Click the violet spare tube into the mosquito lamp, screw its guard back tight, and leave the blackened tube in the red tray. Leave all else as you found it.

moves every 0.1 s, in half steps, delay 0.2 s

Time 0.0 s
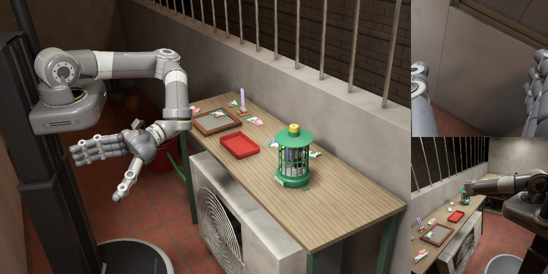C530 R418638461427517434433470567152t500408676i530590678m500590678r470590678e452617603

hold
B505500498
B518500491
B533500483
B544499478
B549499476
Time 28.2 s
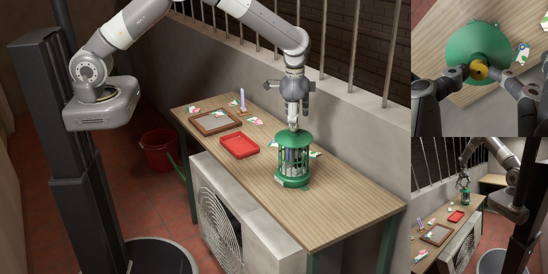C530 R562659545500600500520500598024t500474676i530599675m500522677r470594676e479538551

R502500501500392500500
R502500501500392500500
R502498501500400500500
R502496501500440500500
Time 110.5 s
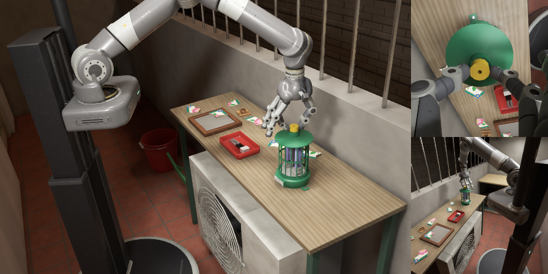C530 R562660545500600500401500484028t500473675i530595676m500525678r470595677e481547581

R500498500500394500500t500494500i500520488m500505500r500521487
R500498500502396500500t500497500i500519488r500520487
R498500500502396500500i500515489r500514489
R500500500500394500500r500509493
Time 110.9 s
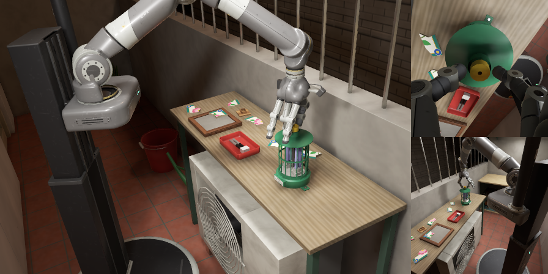C530 R562660545500600499441499419041t500467676i530608669m500532678r470608669e480543573

R500500500500396500500i500506495
R500498500500396502500
R500498498500396502500r500501499
R500500500500396500500i500501499
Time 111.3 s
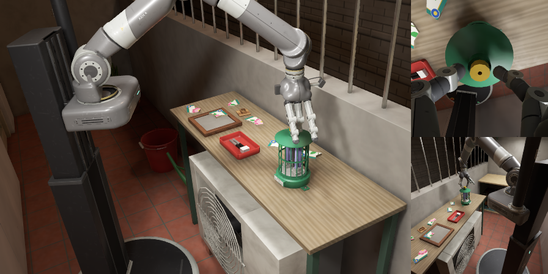C530 R562660545500600500518500402042t500466676i530622659m500532678r470624658e480540564

R500500500500394500500
R500500500500396500500
R500500500502396501500
R500500500500396502500
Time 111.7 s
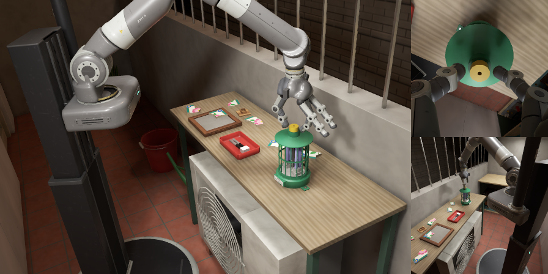C530 R562660545500600499584500446042t500466676i530624657m500532678r470623658e479538556

R500498498500396500500
R498500500500396500500
R500500500500396500500
R502500500500394502500r500502498
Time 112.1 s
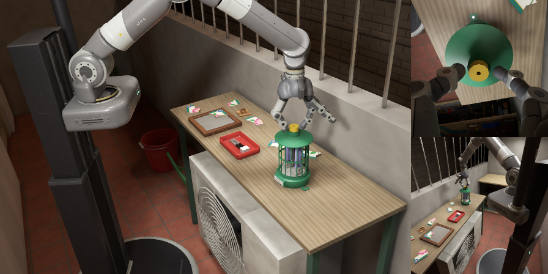C530 R562660545500600500597500525042t500466676i530624657m500532678r470623658e479538548

R500500500500394502500t500504500m500496500
R500500500500396500500t500511500m500488500
R500500500500404500500t500511500m500488500r500502498
R500500500500444500500t500511500m500489500
